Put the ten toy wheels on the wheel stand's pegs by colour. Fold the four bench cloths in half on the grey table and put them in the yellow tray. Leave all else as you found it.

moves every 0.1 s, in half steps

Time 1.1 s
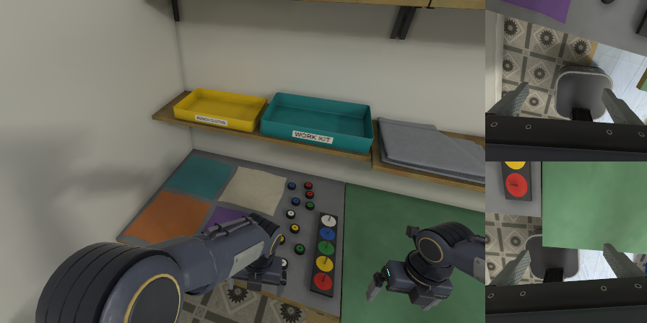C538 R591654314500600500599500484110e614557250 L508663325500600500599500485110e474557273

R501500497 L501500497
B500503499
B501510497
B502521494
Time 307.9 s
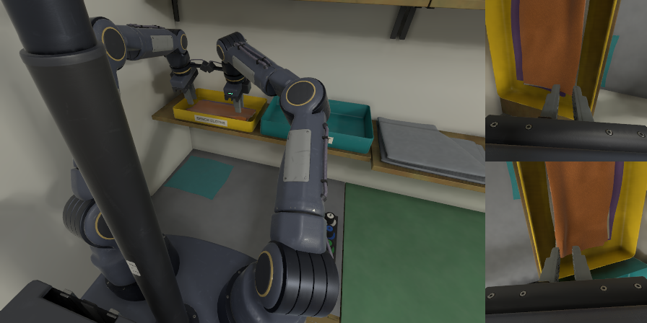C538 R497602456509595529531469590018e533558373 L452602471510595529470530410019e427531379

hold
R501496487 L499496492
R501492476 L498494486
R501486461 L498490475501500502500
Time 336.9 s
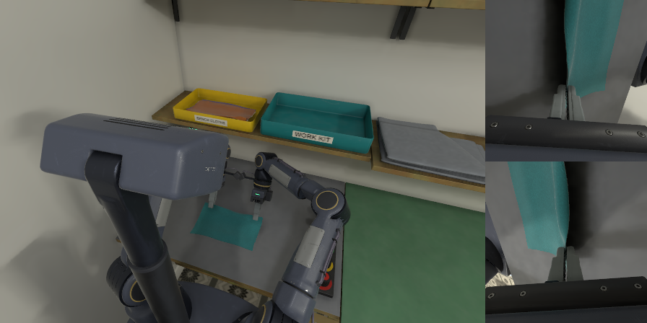C538 R514696408484587453528550582002e563634368 L469696423484587453472451417003e447606388

R510518528494500500500 L511518530493500503500
R509516527494500500500 L510516528494500502500
R507512523494500502500 L507512521496500500500
R504508516496500502500 L506508515496500500500
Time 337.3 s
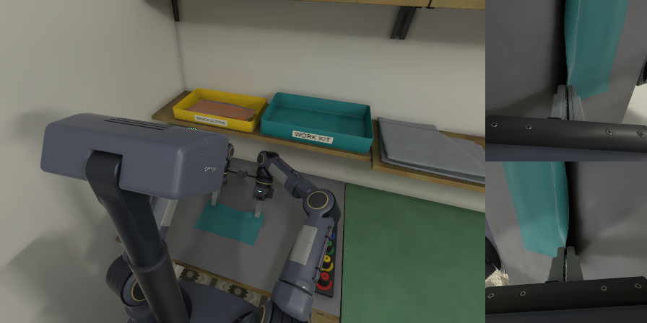C538 R516700414483584449527554580002e558640373 L471700429483585450473447420003e450614394

R504506509 L504506509496500502500
L502504504
R500500500500500500500 L500500500
hold
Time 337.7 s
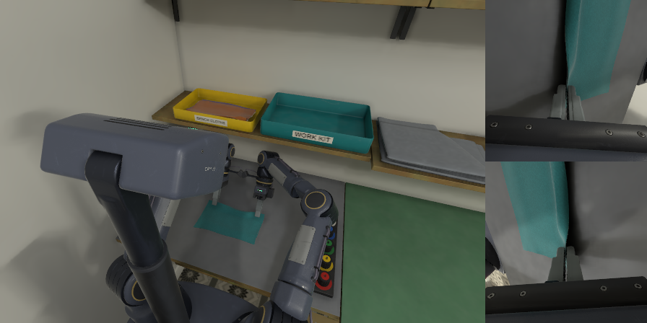C538 R516700415483584449527554580002e557641374 L471700430483584448473446421003e452616396

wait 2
R500498496498500501510 L498498496500500500510
R501496491498502501517 L499496492500500500517
R500496489 L498494490e507496495
R498494490501500502524 L496494491500500500524
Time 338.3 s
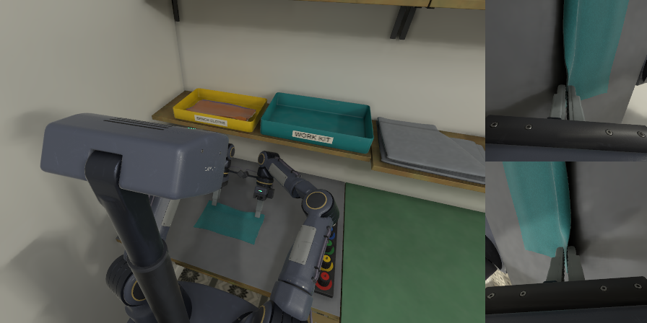C538 R516700414483584448528555579012e558641373 L471700429483584448473446421003e452615395

R497494493 L498494494
R499494498500500500504 L498496496500500500528
R501496502 L501496502
R503498507 L503496507
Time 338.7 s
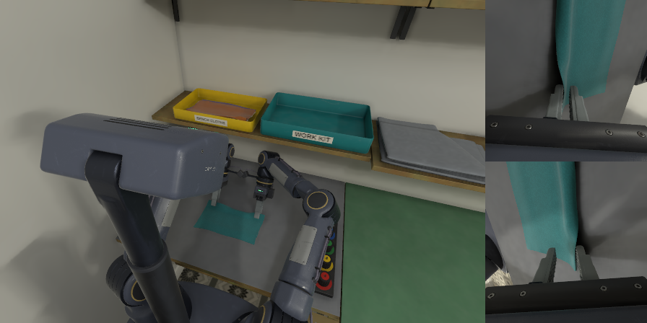C538 R516699413482584448527555579029e558640373 L471699429483584448473446421017e452615395

R505498511 L503498512
R504498514 L504498514
R504498514 L505498513
R505500511 L505500511
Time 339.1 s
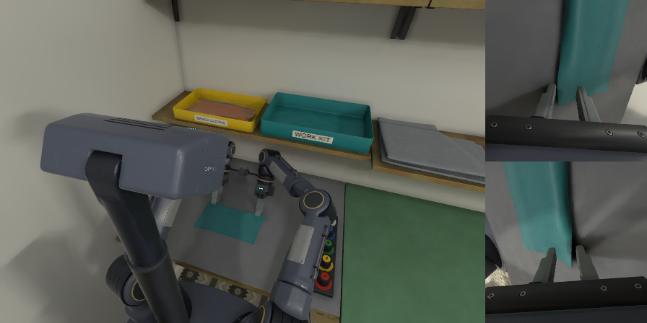C538 R517699417482583448527555579029e556642375 L472699432483584448473445421031e453617397

R504500509 L504500509
R502498506 L502498506
R501498502
hold
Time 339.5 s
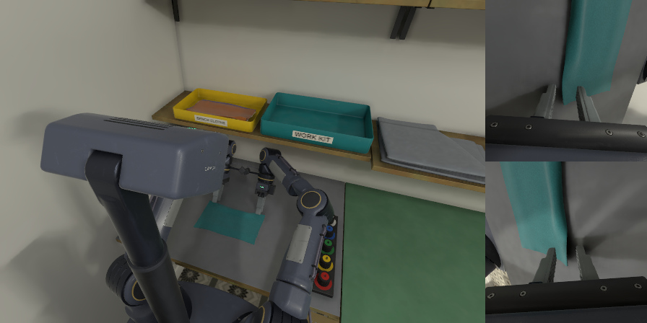C538 R517699418482583448527555579029e555642375 L473699433483584448473445421031e453619397

hold
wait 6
R498498496507500497506e511498495 L498500496506500500506
R497498493513500495515 L497500493514500496515
R496498486519500494500 L495498489519500494500
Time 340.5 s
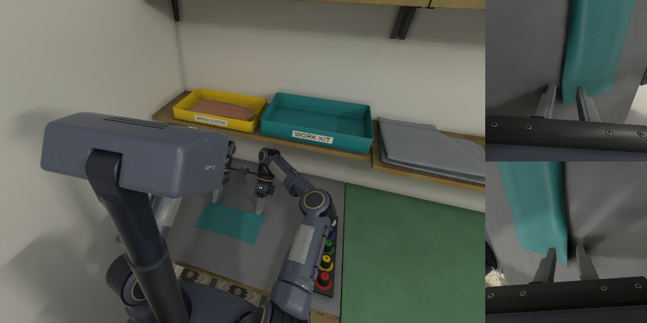C538 R517699418484586452528551582029e557641374 L472699433483586452472449418031e452616396

R496498484525500492523 L495498487525500492521
R496500484527500491500 L496500486527500491500
R496502484527500491500 L497500488526500489500
R495504489527500491500 L496504491527500491500
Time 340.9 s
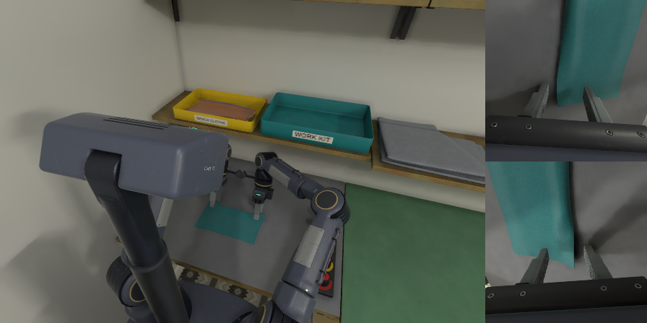C538 R516700415490594469530533589052e563633367 L471700430489594469470467411052e447605387

R497504493527500491500 L497506493527500491500
R497506493525500492500 L498506494525500492500
R499508492523500493500 L498506494523500493500
R500508494519500494500 L500506494521500493500
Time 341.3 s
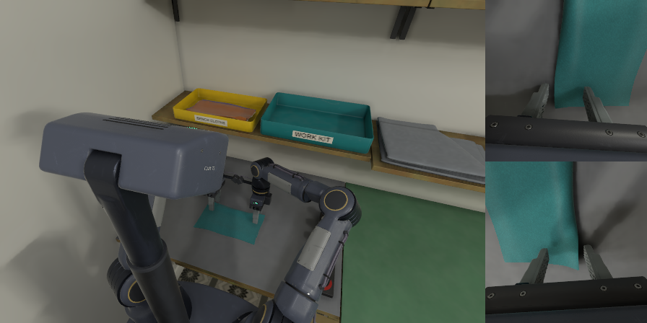C538 R516701413496599487532514594052e566626361 L471701429495599487468486406052e443598380

R498506496517500495500 L498506496517500493500
R498506496514500496500 L499506498513500495500
R499504498510500498500 L499506498509500496500
hold
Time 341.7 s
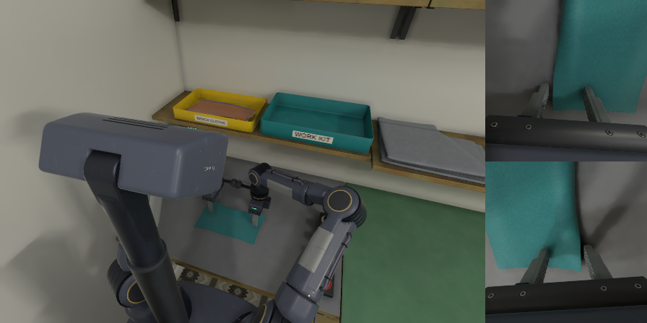C538 R515703413499600497532503595052e567623358 L471703429499600497468497405052e441596377

hold
hold
hold
R500502500499500498497 L499502498501500502497
R501502502501500497493 L499502498501502502493
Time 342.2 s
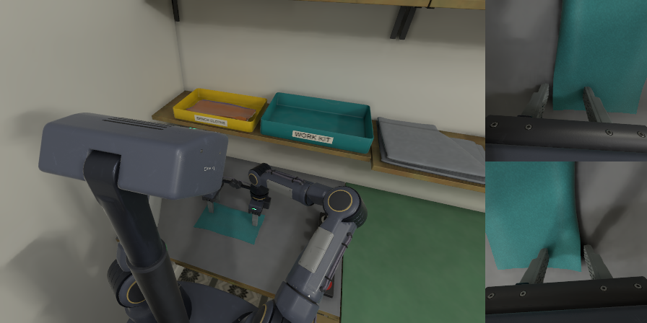C538 R515703413499600497532503595053e566623359 L471703429499600498468497405052e441596377

hold
R502502504500500500495 L500504500500500500488
L501502502
R502502504500500500494 L502502504502500499494
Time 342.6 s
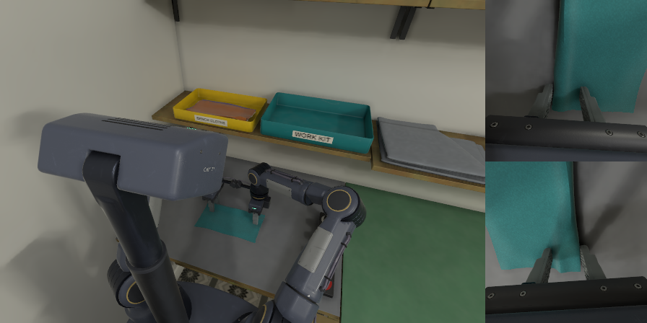C538 R516703414499600497532503595041e566623359 L471703429498600497468497405040e441596377

R502502504 L502502504
R502502506502500499496 L502502504502500499494
L502504504
R502502504500500500495 L500504506499500498496
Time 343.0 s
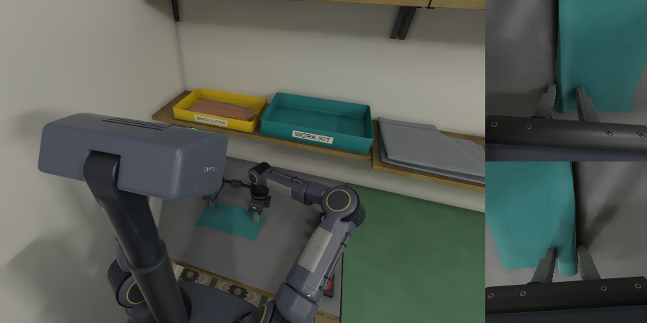C538 R516702414500600497532502595032e566623359 L471703430498600498467498405030e441596377

R502502506 L500502506
R502502506500500500495 L500502506500500500494
R502502506 L502504506
R502502504502500499495 L502504506502500499495
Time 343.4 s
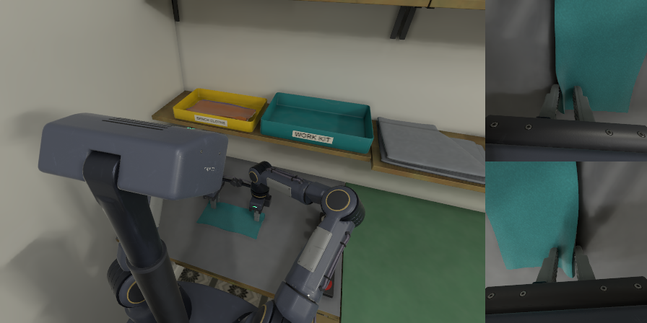C538 R516702415499600497532503595023e566624360 L472703431498600497468497405021e442597378

R502502504 L502502506
R502502506
L502504504
hold
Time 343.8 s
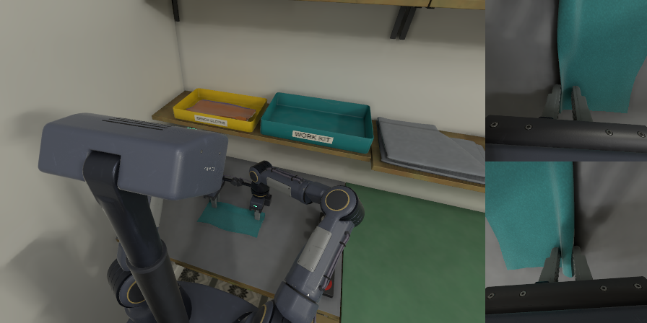C538 R517702416500600497532502595018e565624360 L472703432499600498468497405017e442597378

hold
hold
R500500500501500502500
R500498500501500502497 L500502500500500500495
R499496498e506508500 L501502502
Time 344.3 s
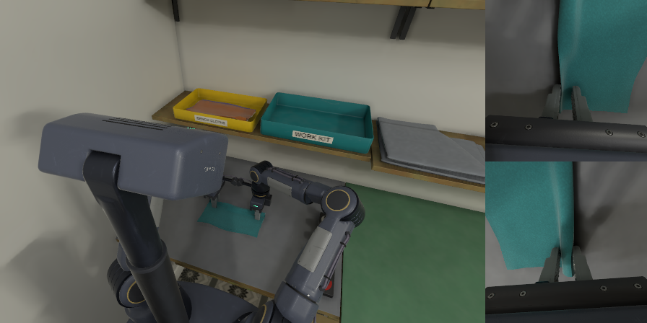C538 R517702416499600498532503595018e566624360 L472703432499600497468497405016e442597378

R499496498500500500492e504506500 L502502504502500499492
R499496498 L502502506
R499496498500500500497 L500502504
R499498498 L499500503500500500497
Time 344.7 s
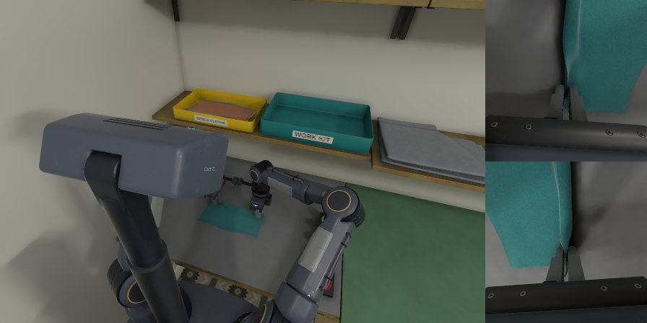C538 R517702416499600498532503595005e566624360 L472703433499600498468498405008e442597379

R500498500500500500497 L500500504
L501498502
L501498502
R500500500 L501498502
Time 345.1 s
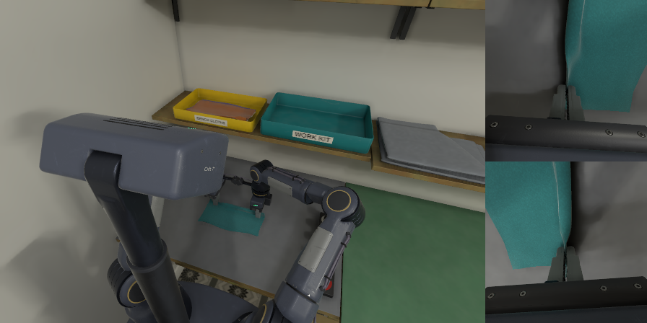C538 R517702417499600497532503595002e566624360 L472702433499600498468498405003e442597379

L500498500
hold
R500498500 L499498498
hold
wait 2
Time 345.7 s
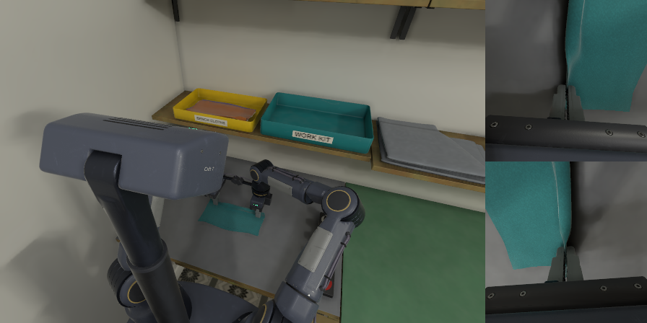C538 R517702417499600497532503595002e566624360 L472702434499600498468498405003e442597379

R499492498502500499500 L499492498e504498494
R499484498504500498500 L498484496502500499500e500494489
R499474498506500498500 L500472494505500496500e490486482
R498466496509500496500 L496464491507500497500
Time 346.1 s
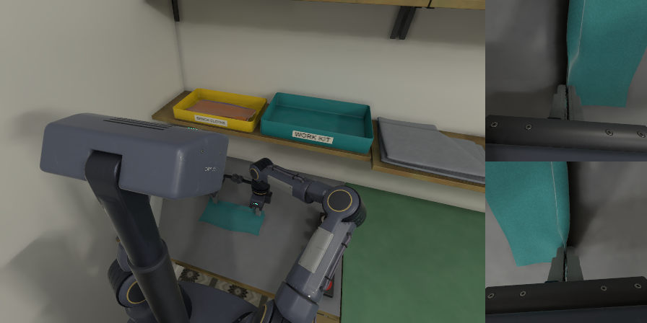C538 R517698417500600500533499595002e566622358 L472698433500600500468500405003e441596376

R497456493514500496500 L496456486511500495500
R495450489517498495500 L496452484515500494500
R495448487521500493500 L496448484518500492500
R494450485522500491500 L494450485521500493500
